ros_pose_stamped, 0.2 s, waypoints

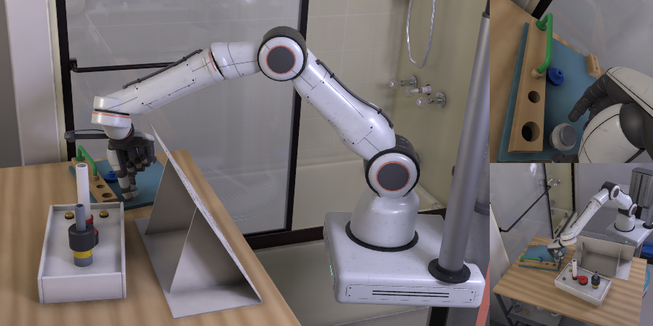R 687 -192 51, -14 0 -99, 4 -100 0, 36, tips 21 27 176, 21 107 178, 9 62 105, -14 57 94, -30 55 85. Base. Camera 402 1439 886, -1 -91 -42, -100 -1 4
pose: {position: {x: 0.6874, y: -0.1924, z: 0.0506}, orientation: {x: 0.997, y: 0.019, z: -0.072, w: 0.001}}
gripper: {position: 0.0363}
thumb: {thumb_x: 0.0214, thumb_y: 0.0266, thumb_z: 0.1765}
index: {index_x: 0.0210, index_y: 0.1065, index_z: 0.1780}
middle: {middle_x: 0.0091, middle_y: 0.0619, middle_z: 0.1051}
ring: {ring_x: -0.0141, ring_y: 0.0574, ring_z: 0.0941}
little: {little_x: -0.0301, little_y: 0.0551, little_z: 0.0847}
base: {forward: 0.0000, left: 0.0000, turn_left: 0.000}

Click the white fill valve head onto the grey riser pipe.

pose: {position: {x: 0.6870, y: -0.1919, z: 0.0469}, orientation: {x: 0.997, y: 0.019, z: -0.072, w: 0.001}}
gripper: {position: 0.0270}
thumb: {thumb_x: 0.0213, thumb_y: 0.0329, thumb_z: 0.1765}
index: {index_x: 0.0212, index_y: 0.0987, index_z: 0.1781}
middle: {middle_x: 0.0091, middle_y: 0.0619, middle_z: 0.1052}
ring: {ring_x: -0.0142, ring_y: 0.0575, ring_z: 0.0940}
little: {little_x: -0.0298, little_y: 0.0551, little_z: 0.0849}
base: {forward: 0.0001, left: -0.0001, turn_left: -0.001}
